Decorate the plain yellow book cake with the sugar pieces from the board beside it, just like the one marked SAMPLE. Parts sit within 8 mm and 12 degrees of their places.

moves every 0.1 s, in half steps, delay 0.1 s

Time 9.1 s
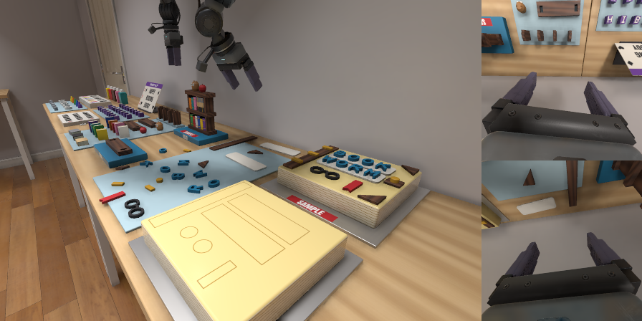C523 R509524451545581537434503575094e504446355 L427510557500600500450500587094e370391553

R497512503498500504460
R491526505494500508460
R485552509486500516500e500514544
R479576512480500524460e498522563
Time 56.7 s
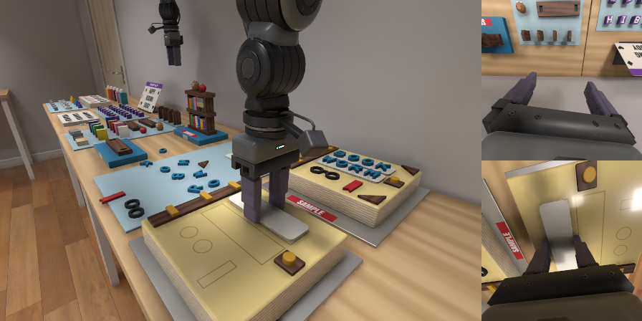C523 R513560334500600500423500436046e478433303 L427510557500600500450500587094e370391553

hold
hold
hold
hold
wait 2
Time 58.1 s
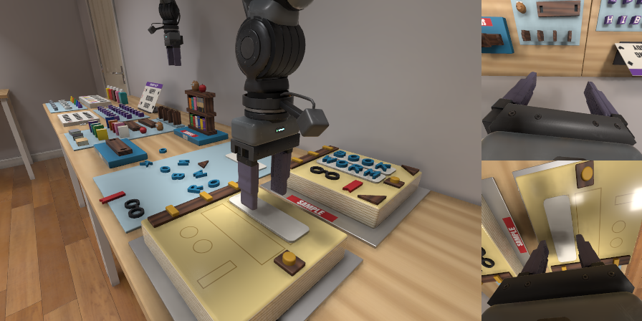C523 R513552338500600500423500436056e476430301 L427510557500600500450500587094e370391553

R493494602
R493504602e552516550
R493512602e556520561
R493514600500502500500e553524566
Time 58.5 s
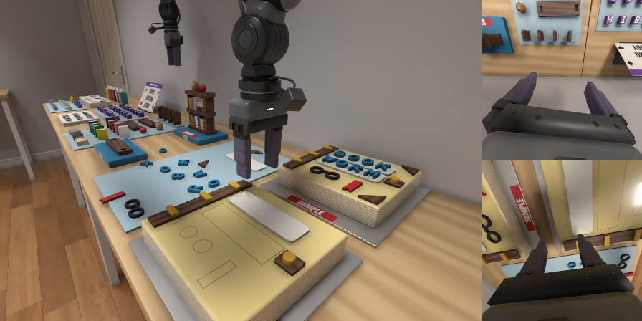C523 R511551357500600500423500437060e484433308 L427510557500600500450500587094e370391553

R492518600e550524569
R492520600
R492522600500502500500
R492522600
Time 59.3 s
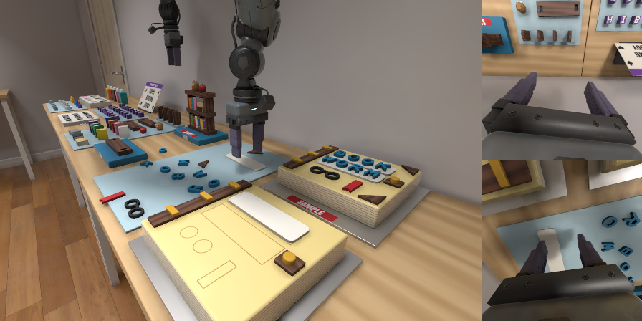C523 R507560402500600500421500438060e501446343 L427510557500600500450500587094e370392553

R496512556
R498506534
R499504513
hold
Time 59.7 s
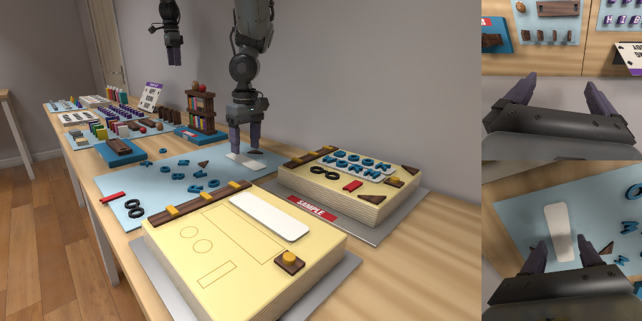C523 R506563415500600500421500439060e503450356 L427510557500600500450500587094e370391553

hold
hold
R498524499
R498546499
R498544499
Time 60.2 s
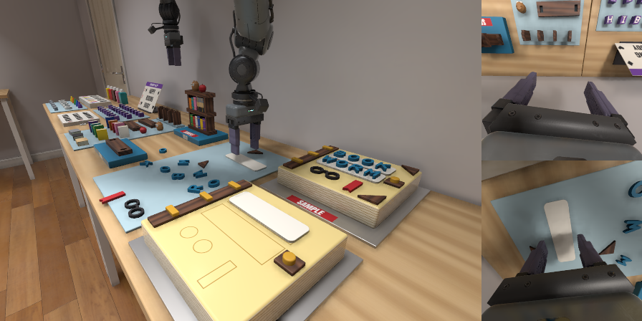C523 R507565415500600500421500439060e503451356 L427510557500600500450500587094e370391553

R500526500500500500483
hold
R500502500
hold
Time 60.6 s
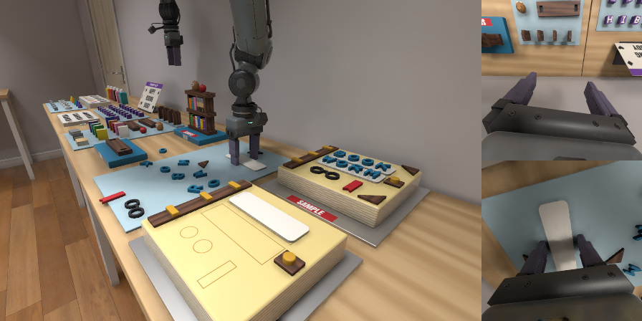C523 R506572415500600500421500439058e502455358 L427510557500600500450500587094e370391553

hold
hold
R500498500
R500488500500500500497
R501476498500500500497
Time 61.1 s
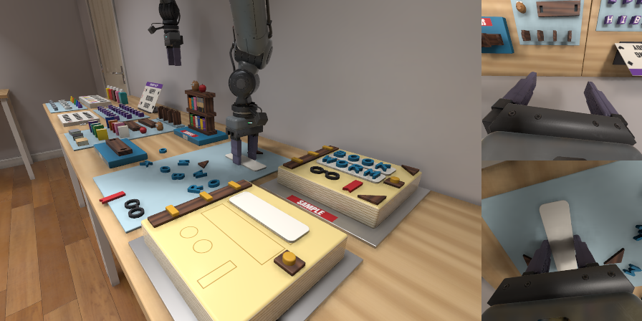C523 R506571415500600500421500439046e502454358 L427510557500600500450500587094e370391553

R501466489500500500497
R499460473500500500497
R496456446500500500497
R496456421e493460420
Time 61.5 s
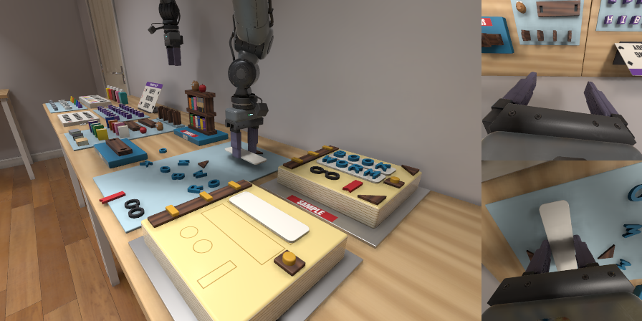C523 R506563411500600500421500439046e502449349 L427510557500600500450500587094e370392553

R495464405500498500497e484460411
R494472403500498500497e476464410
R492476402499498502497
R493478400499498502497
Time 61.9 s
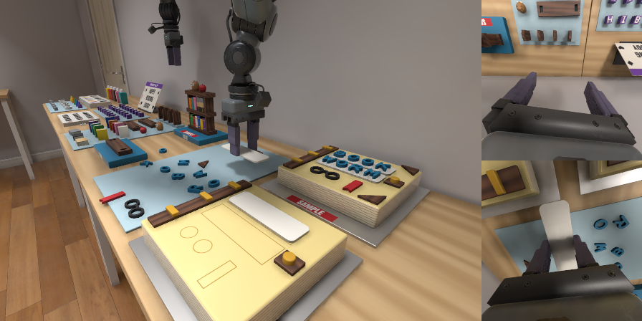C523 R505556393501600500421501438046e499442334 L427510557500600500450500587094e370392553

R495482401500500500497
R495486401500500500497
R493488400500498500497
R494490398500498500497
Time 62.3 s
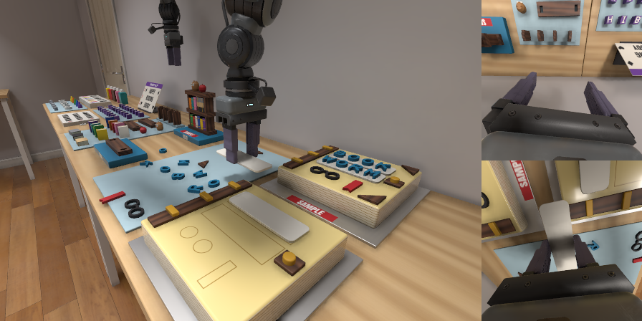C523 R504552371500600500422500438046e489436315 L427510557500600500450500587094e370392553

R494492398
R494494398
R494498398
R495504401500498500497
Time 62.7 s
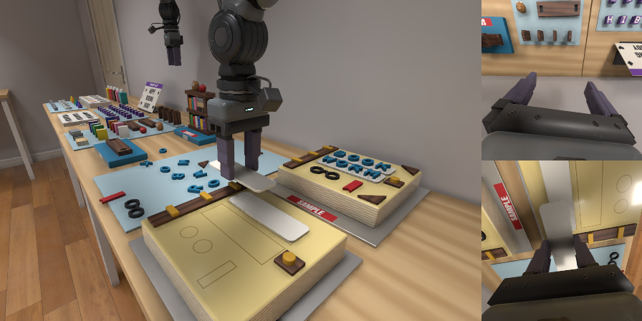C523 R503550348500600500422500437046e475430300 L427510557500600500450500587094e370392553

R494510412500498500497
R496516423
R498516446500500500497
R499514469500500500497
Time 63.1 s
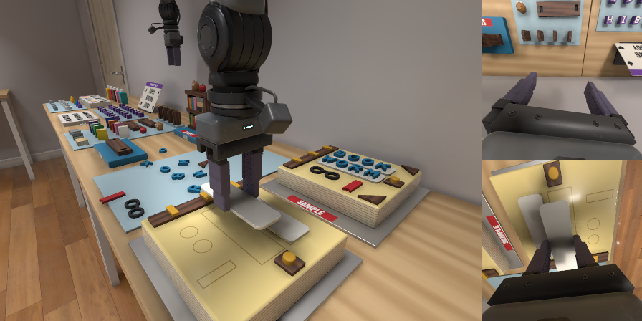C523 R502552328500600500423500436046e466427294 L427510557500600500450500587094e370392553

R501508489498500499497
R499502497498500499497
R500500500500500500497
R500500500500500500497
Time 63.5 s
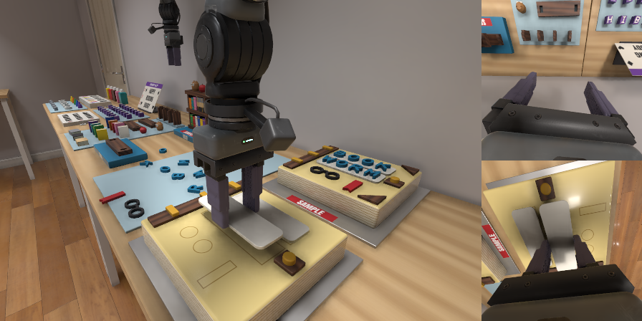C523 R502554324500600500423500436046e466427293 L427510557500600500450500587094e370392553

R501502503500500500497
R499518502500500500497
R499532502500500500497
R499528502500500500497
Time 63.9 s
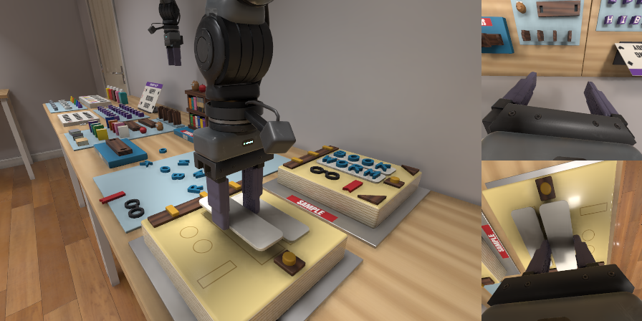C523 R502557324500600500423500436046e468428295 L427510557500600500450500587094e370392553

R500518500500500500503
hold
R500500500
R500488500
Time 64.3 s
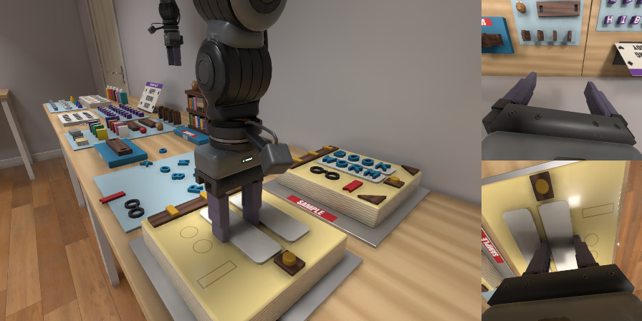C523 R502561324500600500423500436046e469429296 L427510557500600500450500587094e370392553

R499474502
R496466509500502500500
R489464519500506500495
R475470546500516500500
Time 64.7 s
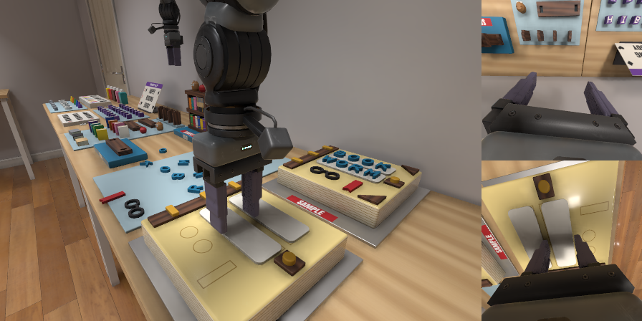C523 R501556325500600500423500437049e467427294 L427510557500600500450500587094e370392553

R461478570500524500500
R454492582502528501500
R451504583502528501500
R452510581500528500500
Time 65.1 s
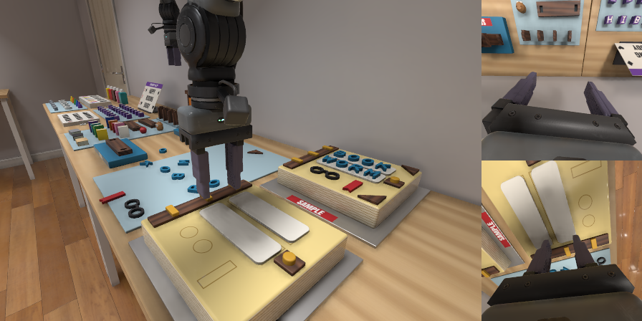C523 R492551341500600500412500452044e469428295 L427510557500600500450500587094e370392553

R453514584499528502500e553526538
R454518582499528502500
R458520582500530500500
R450522580500530500500
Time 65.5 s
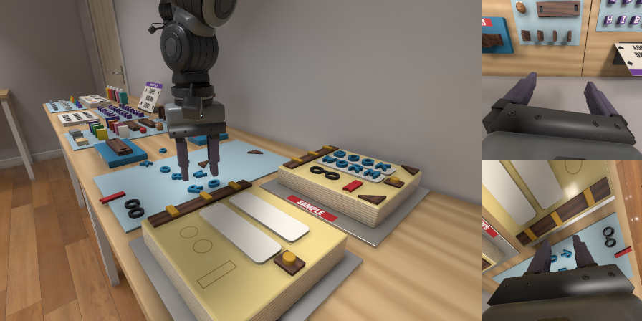C523 R482554359500600500404500472044e480435305 L427510557500600500450500587094e370391553

R454522582500528500500
R454522582502528501500e551546576
R454522580502528501500e546548583
R458520573500526500500
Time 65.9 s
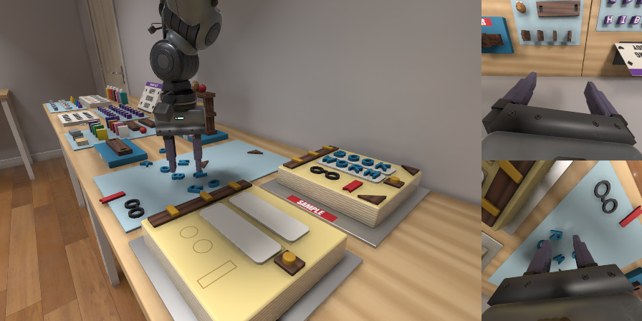C523 R471559377500600500400500494044e492445322 L427510557500600500450500587094e370391553

R463518562500522500500
R473512545500516500500
R485508528500510500500
R494504513
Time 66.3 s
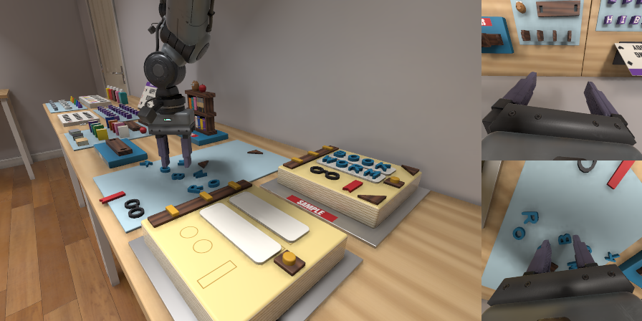C523 R464563389500600500400500508044e495452332 L427510557500600500450500587094e370391553

hold
hold
R501524498
R501546498
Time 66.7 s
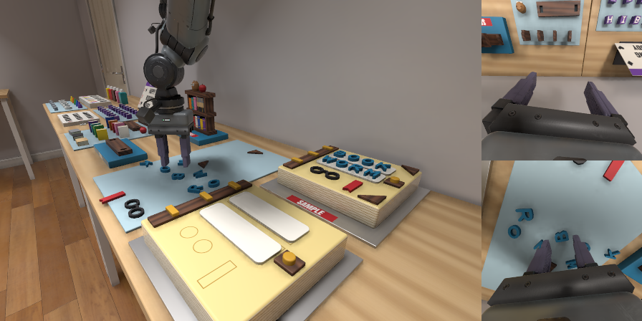C523 R463564390500600500400500510044e495454334 L427510557500600500450500587094e370391553

R498542499
R500524500500500500484e502508510
R502512501
R502502501
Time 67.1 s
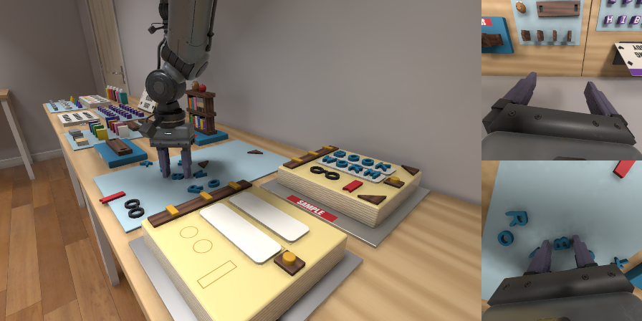C523 R463572390500600500400500510044e495457336 L427510557500600500450500587094e370392553

hold
hold
hold
hold
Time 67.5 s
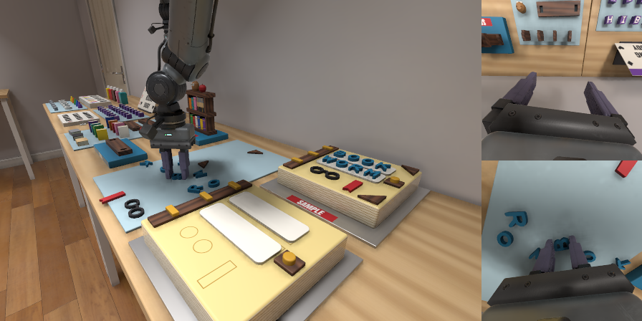C523 R463572390500600500400500510030e495457336 L427510557500600500450500587094e370392553

R500488500500500500496
R501476498
R508466493500496500500
R516462483500490500500
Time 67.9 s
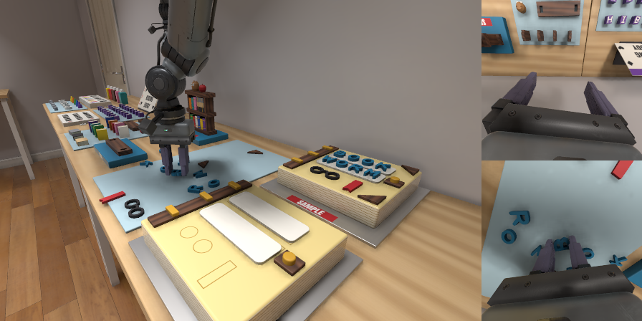C523 R464567389500600500400500508030e495454334 L427510557500600500450500587094e370392553

R535462463500482500500
R549462441500474500500
R557466434500468500500
R559472435500468500500
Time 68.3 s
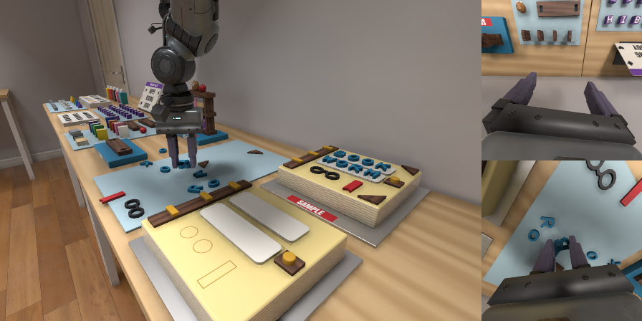C523 R472559380500600500400500493030e493447324 L427510557500600500450500587094e370392553

R559478435500468500500e468450441
R560482433500468500500
R560484433500468500500
R558486432500468500500
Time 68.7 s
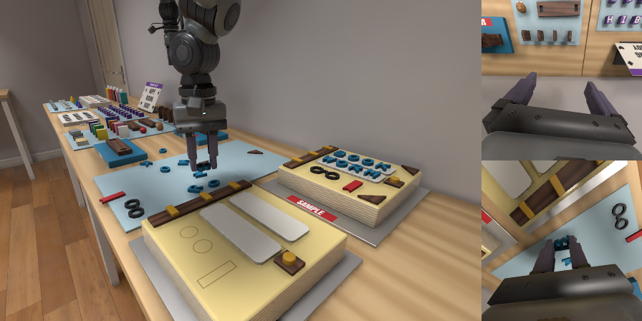C523 R486555366500600501405500469030e485436310 L427510557500600500450500587094e370391553

R560490433498466499500
R559494435498468499500
R554498439500470500500
R547500445500474500500
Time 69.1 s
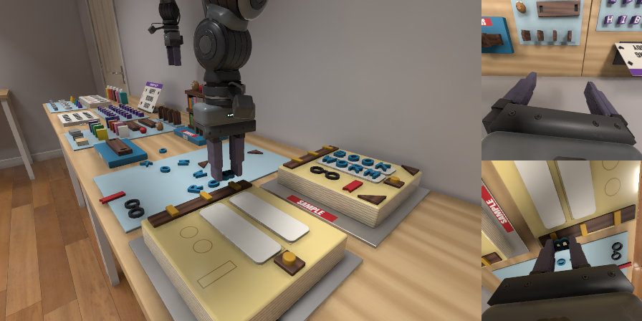C523 R500553349499600500417500444030e477431301 L427510557500600500450500587094e370392553

R535502463501482498500
R521504479501488498500
hold
R502500496
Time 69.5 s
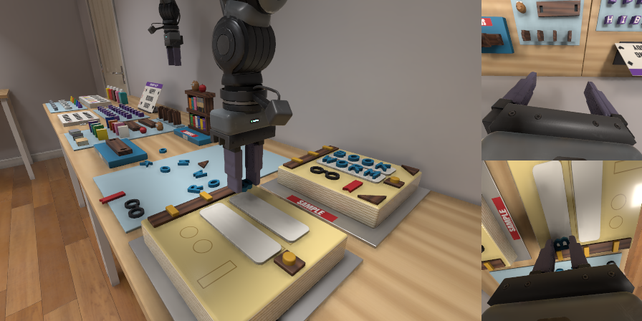C523 R505553344500600501423500436030e475430300 L427510557500600500450500587094e370391553

R500500500
hold
hold
hold
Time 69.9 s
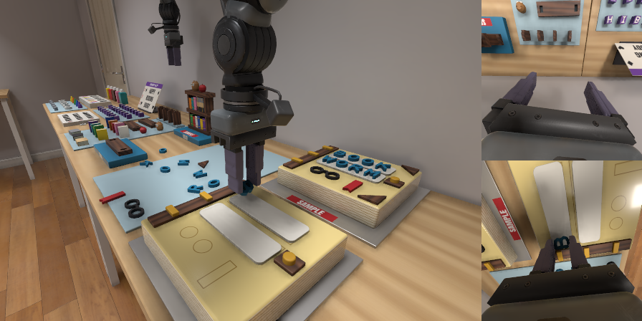C523 R505553344500600500423500436030e475430300 L427510557500600500450500587094e370391553

hold
hold
R501512498
R503522497
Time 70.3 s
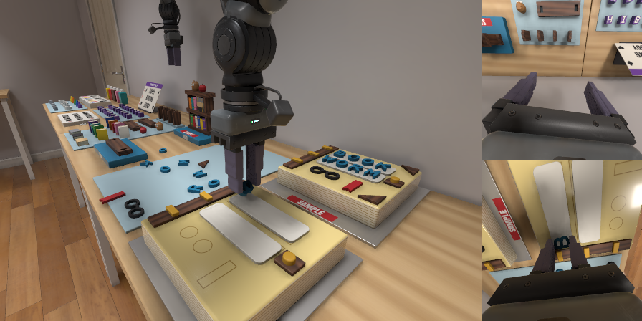C523 R505554343500600500423500436030e476431301 L427510557500600500450500587094e370391553

R500522500
R499518502
R497514501
R497514501500500500510
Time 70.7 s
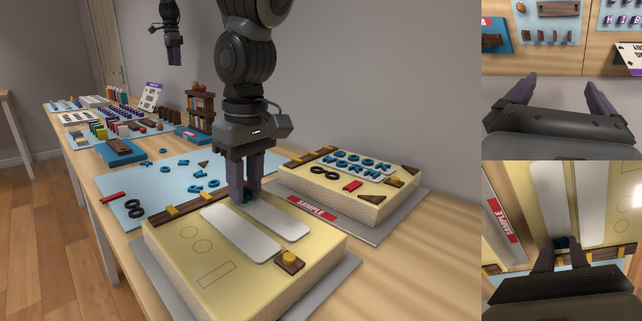C523 R505558344500600500423500436031e477432302 L427510557500600500450500587094e370391553

R497508501499500502509
R500504500
hold
hold
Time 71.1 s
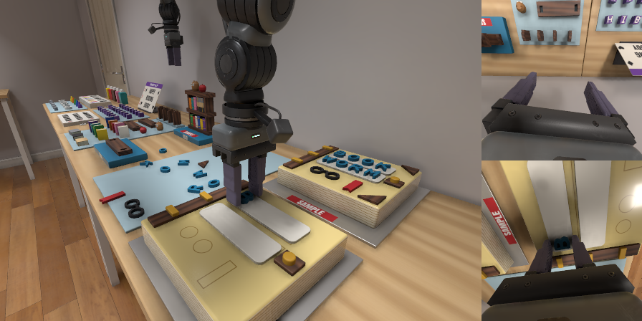C523 R505559344499600500423500436041e478433303 L427510557500600500450500587094e370392553

hold
R500498500
R500488500
R499476502
R495468511500498500500
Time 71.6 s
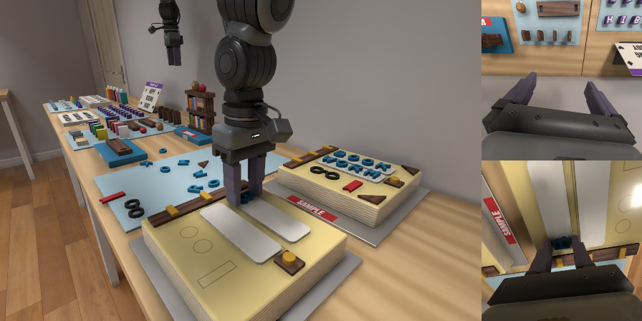C523 R505558344499600500423500436040e478432303 L427510557500600500450500587094e370391553

R488470525500496500497
R477480549500494500500
R466490570500494500500
R461504581500492500500e541510536
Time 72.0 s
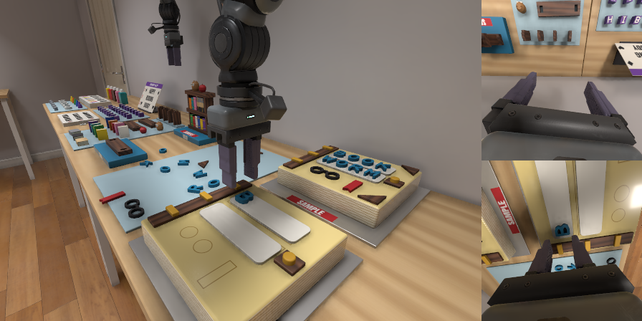C523 R502552350500600500425500434040e477431302 L427510557500600500450500587094e370391553

R461514581500490500500
R465520581500492500500
R463528576500492500500
R467534566500492500500
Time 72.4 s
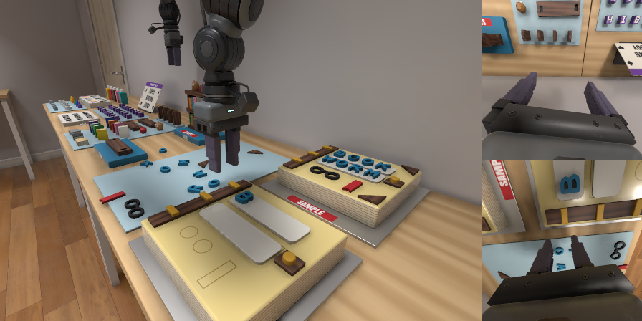C523 R493555369500600500429500429037e489437315 L427510557500600500450500587094e370391553

R473538554500494500500
R483532536
R491520520
R497510507
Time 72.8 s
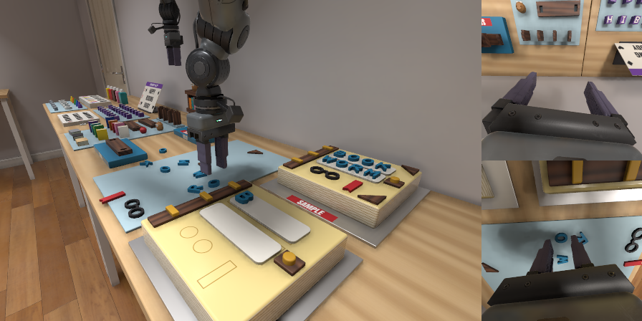C523 R487563380500600500432500427037e494443324 L427510557500600500450500587094e370391553

hold
hold
hold
hold
R500524500
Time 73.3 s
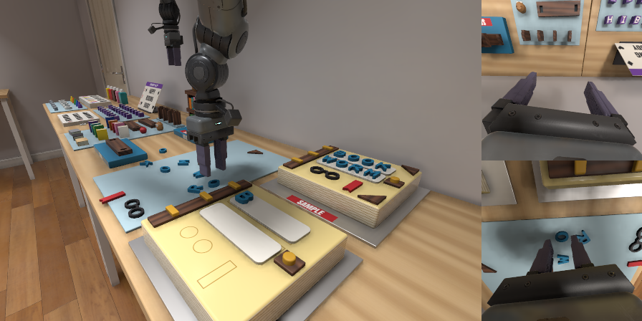C523 R487563380500600500432500427037e494443325 L427510557500600500450500587094e370391553

R500546500
R497540501e505518518
R500524500500498500490e505508513
Re502504505
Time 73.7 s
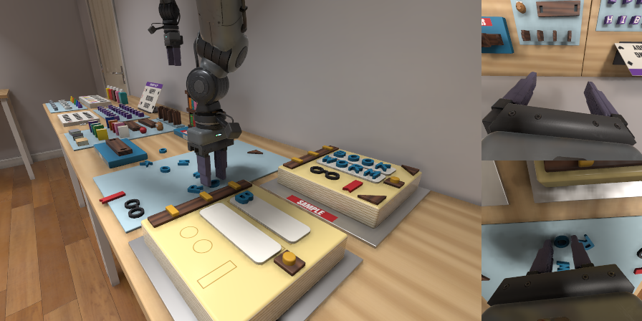C523 R487570380500600500432500427037e495447328 L427510557500600500450500587094e370391553

R498504499
hold
hold
hold
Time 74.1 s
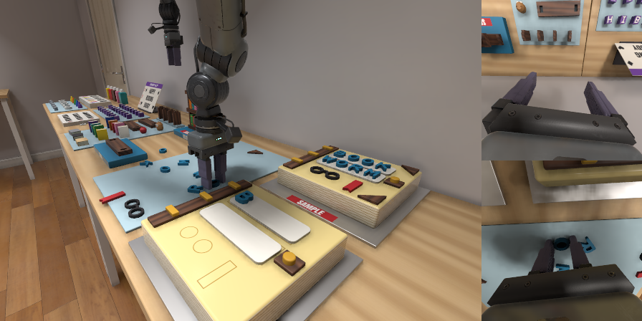C523 R487572380500600500433500426030e495448328 L427510557500600500450500587094e370391553

R500498500
R500488500500500500496
R503474499
R504464495500502500500
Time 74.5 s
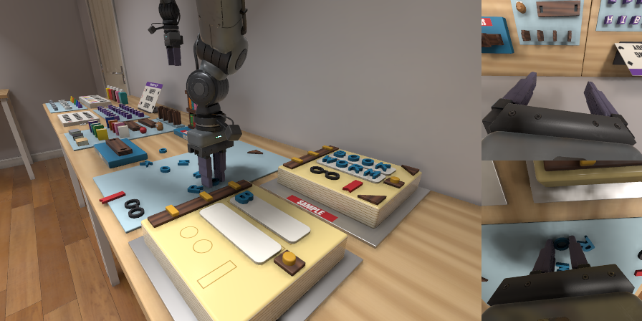C523 R487569380500600500433500426030e495446327 L427510557500600500450500587094e370392553

R507458485
R518452466500502500500
R529446447500504500500
R535452433500506500500
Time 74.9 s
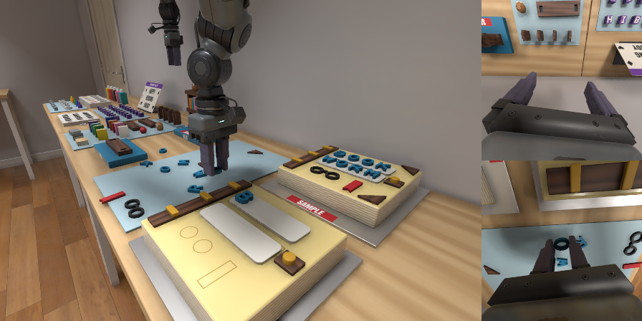C523 R491558373500600500431500428030e490439317 L427510557500600500450500587094e370392553

R538462427500508500500
R539472425500508500500
R542480423500506500500
R541488420500506500500
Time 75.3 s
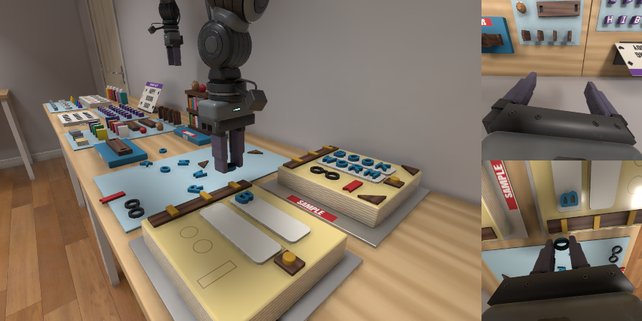C523 R500551356500600500427500432030e480432304 L427510557500600500450500587094e370392553

R543494421500508500500
R540504428500506500500
R533510438500506500500
R523512455
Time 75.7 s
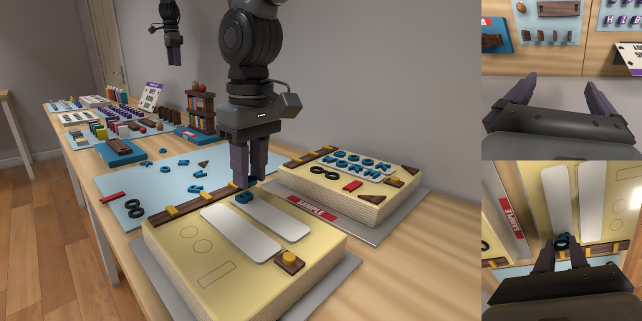C523 R508551342500600500424500435030e475430300 L427510557500600500450500587094e370392553

R513510473
R505506489
hold
hold
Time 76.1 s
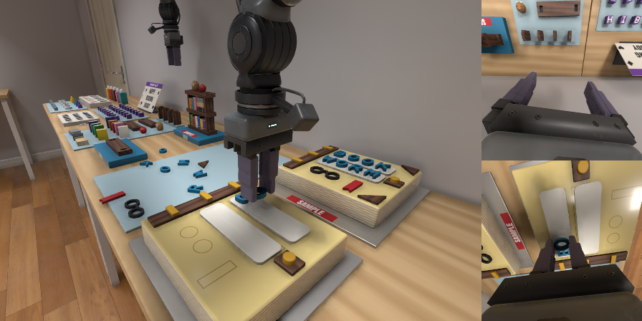C523 R510553337500600500423500436030e474430299 L427510557500600500450500587094e370392553

hold
R499518502
R499532502
R499530502
R500518500500500500510
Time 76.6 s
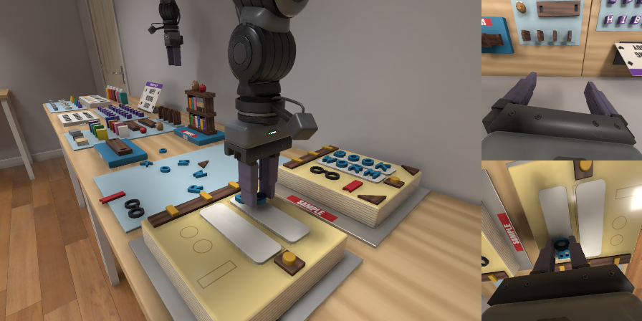C523 R510558337500600500423500436030e477432302 L427510557500600500450500587094e370392553

Re508498506
R500502500
hold
hold
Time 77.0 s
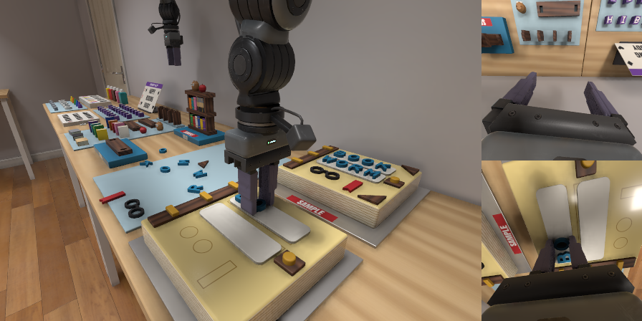C523 R511559337500600500423500436040e478432303 L427510557500600500450500587094e370391553

hold
R500498500
R500488500
R498476504
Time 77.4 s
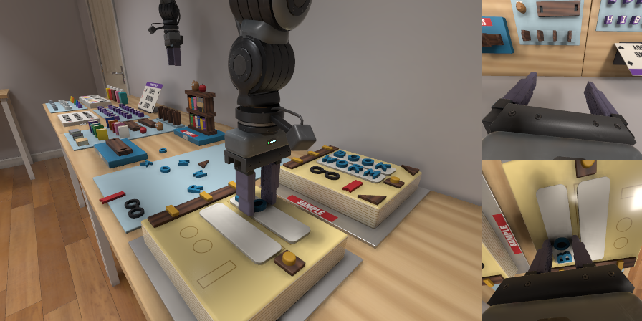C523 R510559337500600500423500436040e478432302 L427510557500600500450500587094e370391553

R488470517500496500500
R476472537500490500504
R457482566500482500500
R439492589500476500500
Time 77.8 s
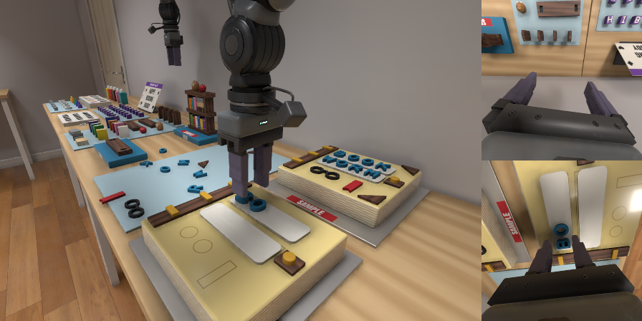C523 R505552345500600500429500430040e476430301 L427510557500600500450500587094e370391553

R432500601500472500500
R432506601500472500500e549518547
R432510601500472500500
R434510602500472500500
